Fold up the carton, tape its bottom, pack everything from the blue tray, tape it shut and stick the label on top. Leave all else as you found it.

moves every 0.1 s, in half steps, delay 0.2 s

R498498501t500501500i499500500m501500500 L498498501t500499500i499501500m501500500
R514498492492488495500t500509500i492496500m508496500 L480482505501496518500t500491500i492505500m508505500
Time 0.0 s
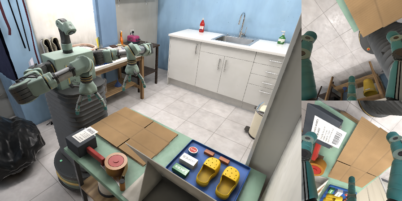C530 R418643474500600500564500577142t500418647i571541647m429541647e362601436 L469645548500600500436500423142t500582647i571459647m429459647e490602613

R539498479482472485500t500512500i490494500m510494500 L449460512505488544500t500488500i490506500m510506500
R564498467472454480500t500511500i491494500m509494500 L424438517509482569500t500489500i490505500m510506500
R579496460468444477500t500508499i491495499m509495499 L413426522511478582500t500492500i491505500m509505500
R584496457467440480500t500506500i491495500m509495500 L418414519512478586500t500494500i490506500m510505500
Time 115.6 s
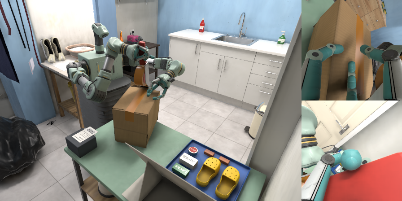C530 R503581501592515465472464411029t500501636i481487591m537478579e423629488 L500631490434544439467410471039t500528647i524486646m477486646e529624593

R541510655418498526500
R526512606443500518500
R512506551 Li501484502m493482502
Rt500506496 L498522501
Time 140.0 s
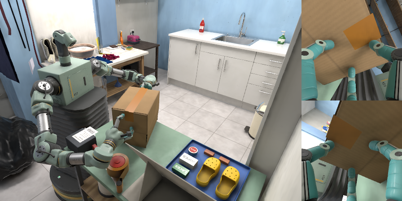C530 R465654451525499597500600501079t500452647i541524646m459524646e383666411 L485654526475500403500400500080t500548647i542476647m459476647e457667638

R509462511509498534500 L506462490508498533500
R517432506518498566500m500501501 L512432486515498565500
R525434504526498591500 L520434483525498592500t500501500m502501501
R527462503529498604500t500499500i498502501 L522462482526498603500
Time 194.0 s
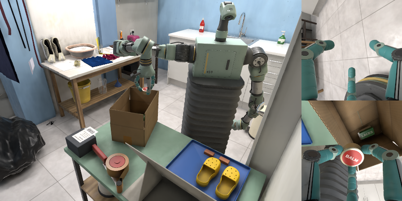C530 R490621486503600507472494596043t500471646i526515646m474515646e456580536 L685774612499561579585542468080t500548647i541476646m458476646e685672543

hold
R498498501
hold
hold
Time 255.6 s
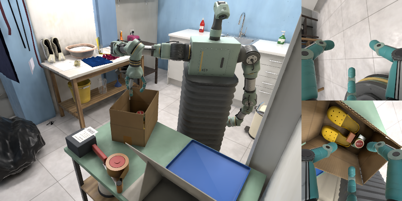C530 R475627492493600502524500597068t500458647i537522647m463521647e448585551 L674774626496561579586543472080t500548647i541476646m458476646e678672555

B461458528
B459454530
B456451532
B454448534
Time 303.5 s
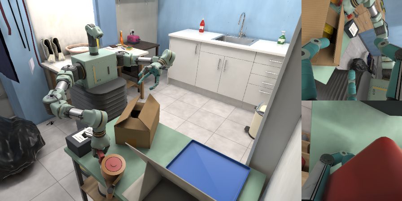C530 R440689427499600501575500566019t500500636i481489600m527483588e377630460 L489623513437546438468411468099t500558647i550471646m450471647e524626613

R454412553m454523431
R465392551t500499501i520512423
R481380546m455524431
R489386539i519512423
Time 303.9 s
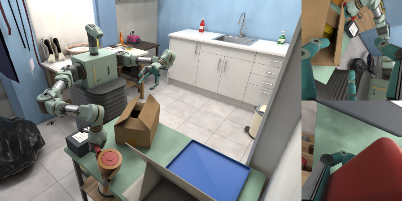C530 R435682432499600501575500566019t500501636i481490600m527483588e369627459 L489623513436546438468411468099t500558647i550471646m450471647e524626613

R493420527
R495456515
Rt500500499i518512423
R499492503m455524432
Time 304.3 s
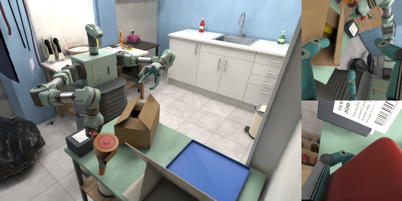C530 R432665439499600500575500566020t500500637i482489600m527482588e366617459 L489623513436546438468411468099t500558647i550471646m450471647e524626613

Rt500501499m456524432
R500492504496500498500
hold
R508488498491498493500t500500501
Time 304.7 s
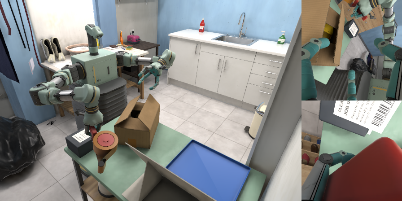C530 R432663439499600501575500566020t500500636i482489600m527482588e366617459 L489623512437546438468411468099t500558647i550471646m450471647e524626613

R538466478475488485500m455523432
R572442457456478477500
R596422443440470470500t500501500
R604414440437468468500
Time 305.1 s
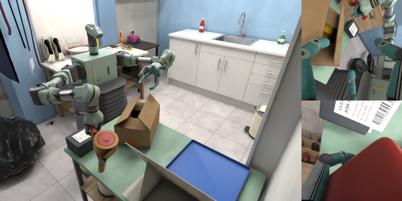C530 R433662438501600498574500567020t500500637i482489600m527482588e366617459 L489623513437546438468411468099t500558647i550471646m450471647e524626613

R605406449437468465500t500503498
R605400461442468465500t500502499
R606392472444468464500
R606390479445466465500m454522432
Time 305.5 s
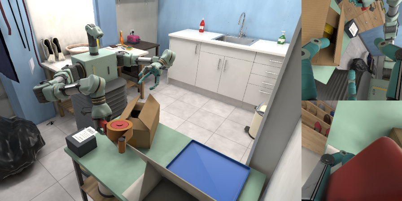C530 R450650427520593469562512577020t500500637i482489599m527482588e371614460 L489623513437546438468411468099t500558647i550471646m450471647e524626613

R603386490446468464500
R599384502449468465500
R594380514452468466500
R590378523454466465500
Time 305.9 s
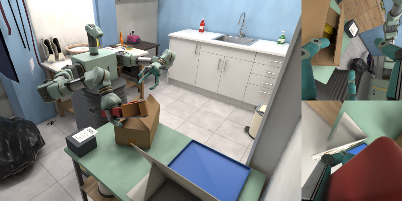C530 R468633422544574449551526582020t500501636i482489599m528483587e377612461 L489623513437546438468411468099t500558647i550471646m450471647e524626613

R588378534455466467500
R583378542456466466500
R577378552459468466500t500500499
R571378560462466467500
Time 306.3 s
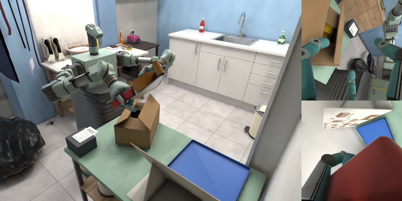C530 R485613424566550444541539582020t500502636i482490599m528483587e382612462 L489623513437546438468411468099t500558647i550471646m450471647e524626613

R564378569463466466500t500498501
R560380574466466467500t500498500m453521433
R553384582468466466500t500499500
R546386589471464466500t500500499e537498511
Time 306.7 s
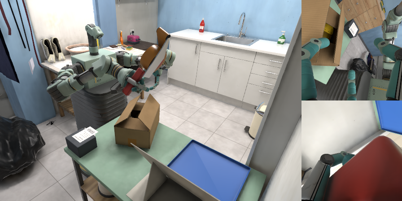C530 R498593433583524449534551579020t500502635i483490598m528483587e387612463 L489623513437546438468411468099t500558647i550471646m450471647e524626613

R538386596472464465500t500499501
R531386600474462464500
R523388605476462463500
R514392606479462464500
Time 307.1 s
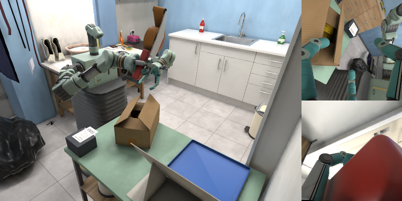C530 R507573448594499465529559576019t500501635i484490597m529483587e393612465 L489623513436546438468411468099t500558647i550471646m450471647e524626613

R504394609480460463500m452521433
R495396610485458463500m451521434e529490513
R483396608488458461500e526486512
R473396607492456458500m450522434e519478512
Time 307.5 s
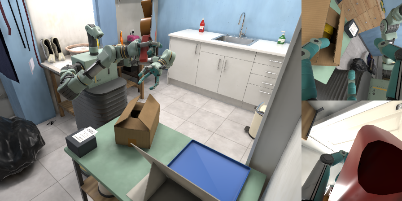C530 R510555466596476488525564572020t500499637i486491593m532482585e398612467 L489623513437546438468411468099t500558647i550471646m450471647e524626613

R461398602496456458500e506468510
R450398595502454457500e481436511
R433396579510454454500e467424508
R422400565515452454500m451523434e470436508
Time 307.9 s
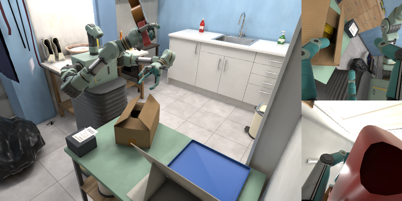C530 R507538484588454514522564574019t500500637i486491593m532482585e401609468 L489623513436545438468411468099t500558647i550471646m450471647e524626613

R437428542513464467500e484460507
R463462524
hold
hold
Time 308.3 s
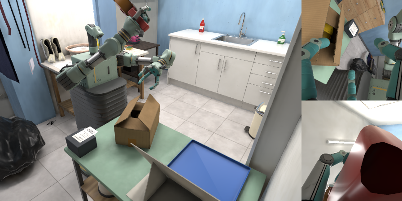C530 R495521495567432530518554582020t500500637i486490593m532482585e397599469 L489623513437545438468411468099t500558647i550471646m450471647e524626613

Rt500500499m451524434
R499496505502500503500
R497496507503500505500t500501499
R499496505t500502498
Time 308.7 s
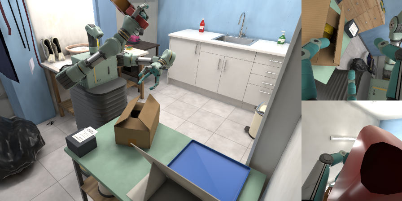C530 R494520496564430531517553583020t500500636i486490593m532482585e397599470 L489623513436545438468411468099t500558647i550471646m450471647e524626613

Rt500500501m452525434
hold
R498496504502500503500
R490490503504498502500
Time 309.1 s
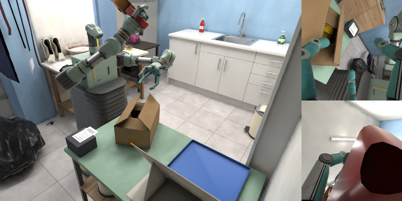C530 R494520496565430531516552584020t500501635i486490593m532482585e397599470 L489623513436545438468411468099t500558647i550471646m450471647e524626613

R461464500515484486500t500501498
R426436493528468469500t500500499
R402420472543458458500
R396422446551456456500t500499501
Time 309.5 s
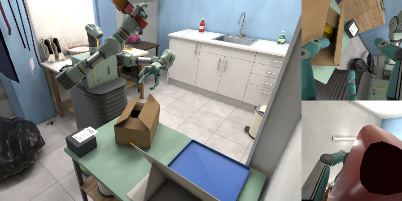C530 R491517496560427531515548586020t500500636i486490593m532482585e397599470 L489623513436545438468411468099t500558647i550471646m450471647e524626613

R403438416558460461500
R412456394562462463500m452526434
R426474379565466468500
R436490368565470473500
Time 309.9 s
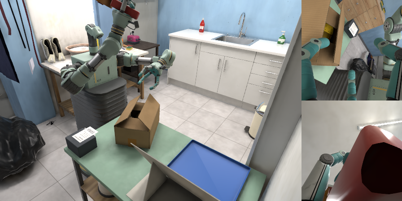C530 R474505486533408518501520598020t500500636i486490593m532482585e402606470 L489623513437546438468411468099t500558647i550471646m450471647e524626613

R449504363564472478500e531548509
R457516361563472481500e528536509
R467530362564474486500e526532508
R478542364563474488500e524532509
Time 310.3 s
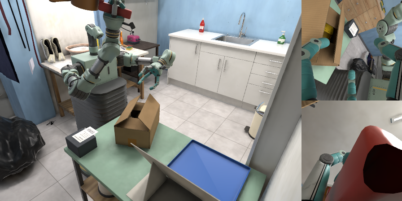C530 R463504463517402488483485597020t500500636i486490593m532481585e408615471 L489623513437546438468411468099t500558647i550471646m450471647e524626613

R484554368562476491500e521532508
R491562371563476493500t500501499e516526507
R496572377561476494500e513526506
R503580384562474495500t500501499e507522503
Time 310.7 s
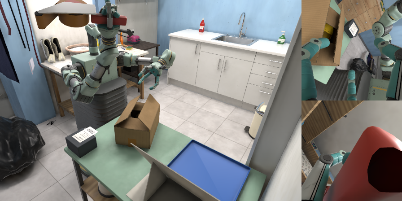C530 R460512439513411456467455583020t500500636i486490593m532481585e412621472 L489623513437546438468411468099t500558647i550471646m450471647e524626613

R509590390561474496500t500501498e507522503
R513594397561472496500t500499501e504520502
R517604404561472496500m453527434e505524504
R523610414562470498500e501520502
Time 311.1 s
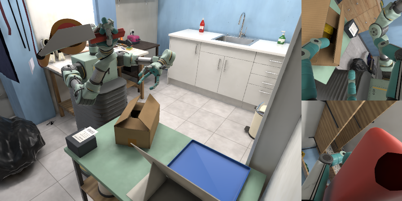C530 R461527418518430431454432556021t500501634i486489593m532481585e413625473 L489622513437545438468411468099t500558647i550471646m450471647e524626613

R527614424562468498500t500502498e501522502 Le501498495
R529620432562466498500t500500499e497518499
R532624444563464497500t500500501e502520503
R537628457565462496500e500522504
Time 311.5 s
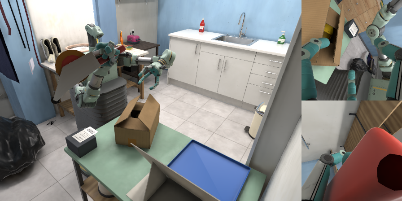C530 R465547402531457415445419521021t500501635i486489593m532481585e414629473 L489623513437546438468411468099t500558647i550471646m450471647e524626613

R540630469565460496500t500499501e503520505
R542634480567458495500e503520505
R543632498569452491500e501522506
R542630517574448488500e501520506
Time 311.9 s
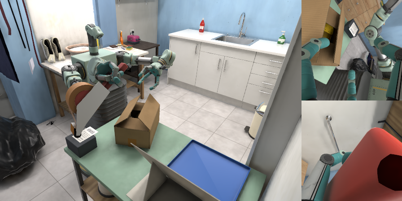C530 R472570394549488414442422478021t500500636i486489593m532481585e414634474 L489623513437546438468411468099t500558647i550471646m450471647e524626613

R543626537580442483500
R539616554584438478500
R536600572586432472500
R526582580581434468500
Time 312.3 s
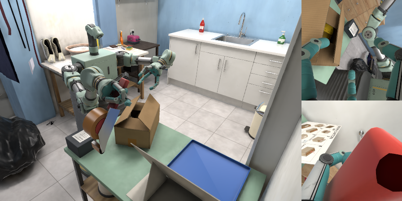C530 R480594397573516433450446432021t500499636i486489593m532481584e414638474 L489623513437546438468411468099t500558647i550471646m450471647e524626613

R514550564560452476500
R506522538t500501500
hold
Rm452527434
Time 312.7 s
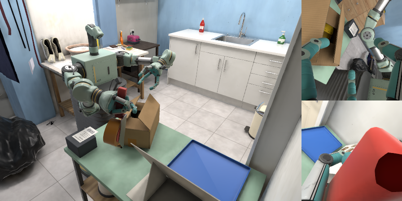C530 R485608409593522470472488405021t500499636i486489593m532481584e415642476 L489623513437546438468411468099t500558647i550471646m450471647e524626613

hold
hold
Re507494503
Rt500501499e523488515
Rt500500501e540480525
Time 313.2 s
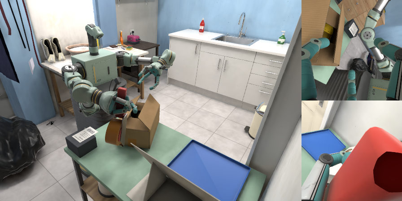C530 R485608410594522472474491404021t500500636i486489593m532481584e415642476 L489623513437546438468411468099t500558647i550471646m450471647e524626613

Rt500499501e554468536
Rt500499500e570456547
Re572448550
Re550452538
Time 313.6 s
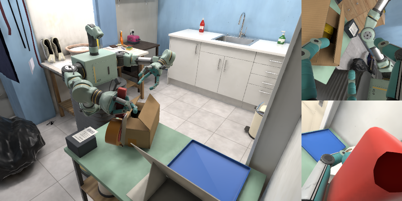C530 R485608409593522472473491404021t500500637i486489593m532481584e417642477 L489623513437546438468411468099t500558647i550471646m450471647e524626613

R499494505499500503500e541450534
Re535452531
R498494504e531448528
hold
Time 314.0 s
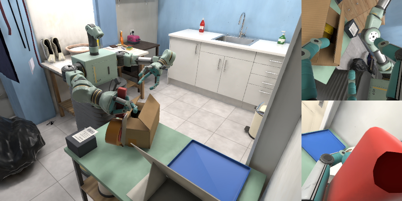C530 R485608410594522473474491404021t500500636i486489593m532481584e428634484 L489623513436545438468411468099t500558647i550471646m450471647e524626613

R500496504
Rt500500501
hold
hold
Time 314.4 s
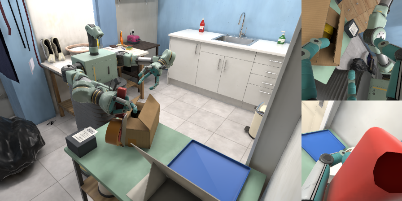C530 R485608410594521473474490404021t500500636i486489593m532481584e432627488 L489623513436545438468411468099t500558647i550471646m450471647e524626613

hold
R495492503
R494488501
R489478497501502502500t500500499e497470499
R483464491501504502500e492464495
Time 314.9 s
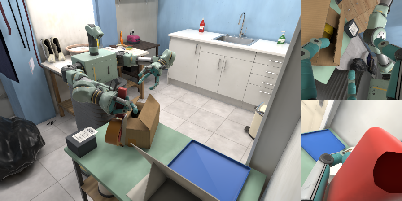C530 R485608410594522472474491404021t500500637i486489593m532481584e432627488 L489623513437546438468411468099t500558647i550471646m450471647e524626613

R479450489499508503500e486470488
R475438485499510503500t500501499e475476478
R469428483499510503500t500501500e467476471
R467418484501510502500t500499501e460470468
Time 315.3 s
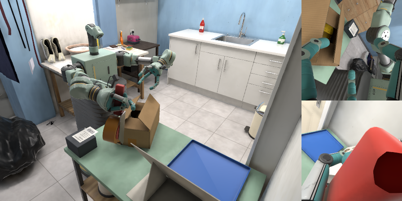C530 R483602408593522470471491405021t500500636i486489593m532481584e432623488 L489622513437545438468411468099t500558647i550471646m450471647e524626613

R467410487501510502500t500499501e454468465
R468406493501510502500t500499500e451464464
R471404499499508503500e447460466
R475404505e447456469
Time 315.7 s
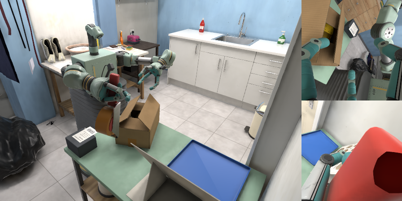C530 R478590404591522464466491407021t500500636i486489593m532481584e426618483 L489623513437546438468411468099t500558647i550471646m450471647e524626613

R481410511e448458471
R487418517500502500500e447464473 Le499504494
R495430524500500500500e451466476
R503444528501498502500e450474479
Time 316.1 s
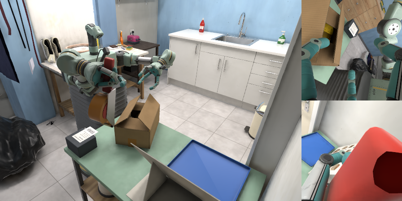C530 R475575404590522461463490408021t500500636i486489593m532481584e418612478 L489622513436545438468411468099t500558647i550471646m450471647e524626613

R511454531501494502500t500500501e453476479
R515468533501492502500e457486482
R522486533500490500500e459500482
R527504530501488502500e461510481
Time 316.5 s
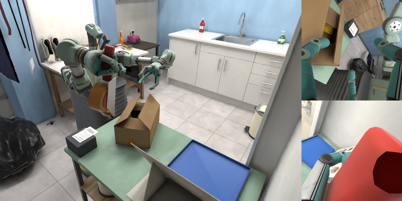C530 R476566408590522462464491407021t500500636i486489593m532481584e411607474 L489622513436545438468411468099t500558647i550471646m450471647e524626613

R530522527501488502500e460518480
R530536524499488503500e459526478
R529556518499488503500t500501499m452526434e457540479
R528568511500490500500e456540477
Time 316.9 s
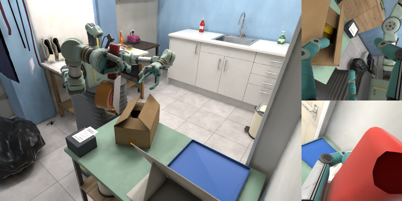C530 R481567413592522468469491405021t500500637i486489592m532481584e404608470 L489622513437545438468411468099t500558647i550471646m450471647e524625613

R522580506501490502500e451546480
R516590500e449550481
R510594494499494503500e450548483
R505594492t500499501e450546486
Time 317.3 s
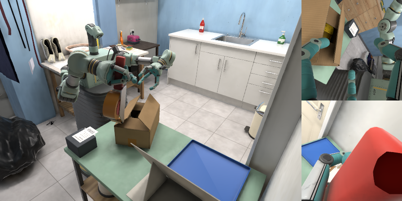C530 R485580414594522472474491404021t500501636i486489593m532481584e396616465 L489623513437546438468411468099t500558647i550471646m450471647e524626613

R498594489t500499500e450546483
R493586488501500502500e458540488
R491572489e464530494
R490560492501502502500i513512430e472524496
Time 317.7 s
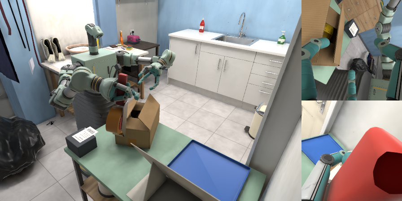C530 R486596412594522474475491404021t500500636i486489593m532481584e386624462 L489623513437546438468411468099t500558647i550471646m450471647e524626613

R491544493e478516499
R493528497e488508500
Re497502499
hold
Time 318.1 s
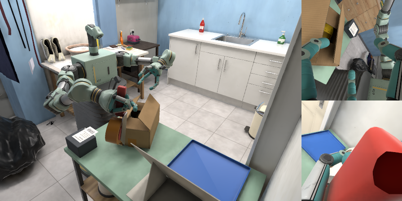C530 R485607410594522473474491404021t500500636i486489593m532481584e380629460 L489623513437546438468411468099t500558647i550471646m450471647e524626613

Rt500500501
hold
hold
hold
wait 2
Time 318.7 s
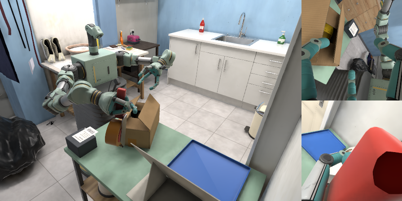C530 R485608409594522473474491404021t500500637i486489593m532481584e378630460 L489623513437546438468411468099t500558647i550471646m450471647e524626613

R499494505t500500499
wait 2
R501502509503502498500t500501499 L491514468
R500508512507502496500t500501500 L482530434
R500516516511504491500t500500501 L473544404
R499518514513504490500t500499501 L473548400t500498500i498501500m502501500
R500516516513504490500t500499500 L480552431t500494500i494503500m505503500
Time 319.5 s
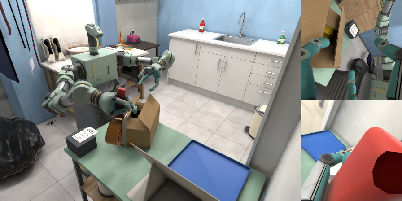C530 R485609410594521473474493404021t500500636i486489593m532481584e378631460 L488625508436545438468411468099t500558647i550471646m450471647e523627609

R500514516511502491500 L490556467t500495500i497502500m502501500
R501514518511502491500 L498556497t500495500i494504500m506503500
R503514521509502492500 L501554506t500487499i482511498m518510498
R502516520509502492500 L501552506t500499500i497501500m504502500
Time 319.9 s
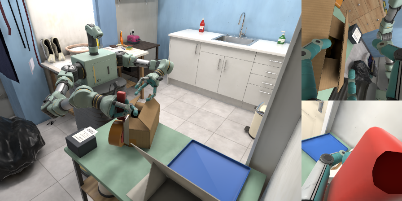C530 R485612412595516472471502404021t500500636i486489593m532481584e375635460 L485634495436546438468411468091t500553647i546473646m453473647e519630598

R501514518508502493500 L499550503t500496500i494502500m504503500
R501514518507502496500 L499546503t500502501i503496501m496497501
R502512520505502497500t500500501 L500544504t500496500i500498501m500499500
R503512521t500501500m451526434 L501542506i495500500m506502500
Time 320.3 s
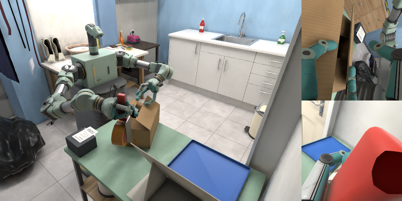C530 R486615414595513472471508405021t500500636i486489593m532481584e373639460 L485642495437545437468411468074t500548646i539480646m461479646e520636599

R503512521503500498500 L501540506t500491498i487504498m514506497
R503510521t500500499 L500540504t500481496i475510493m525512493
R503510521t500500499 L499536503t500479495i473510491m526512491
R503508524 L499532503t500502502i505493503m495493503
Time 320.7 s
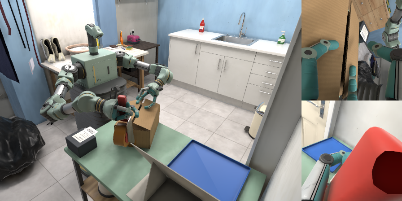C530 R486618417595511471470511405021t500500636i486489593m532481584e372642460 L485649495437545437468411468064t500543646i536485646m465483646e519640600

R504506526t500501498 L500528504t500507503
R505504532t500499501 L500524504i520483508m480484507
R507500540 L500520504i515485505m486487504
R511498547 L500516504500500500500i512486503m489488502
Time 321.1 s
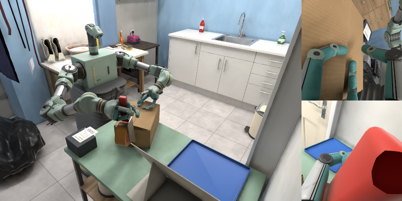C530 R487620420595510472470512405021t500500635i486489593m532481584e371644461 L485654495437545437468411468041t500534646i524491644m476489645e519643601

R511496547 Li510486502m490487502
R509496534 Li509486501
Li509485501m490485501
hold
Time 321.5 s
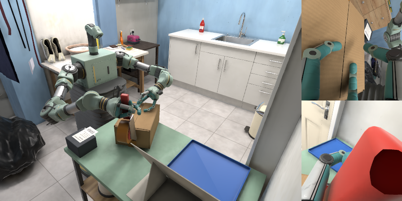C530 R488621426595510471470512405021t500499636i486489593m532481584e371646461 L486655495437545437467411469052t500535646i532487647m470487647e519644601

Li508484501m490484501
Lm490483501
Li507483500m490483501
R500498504507500500500 Li507482500m490482501
R499498503518500499500 Lm490482501
R499500503521498497500 Li506482501m490481501
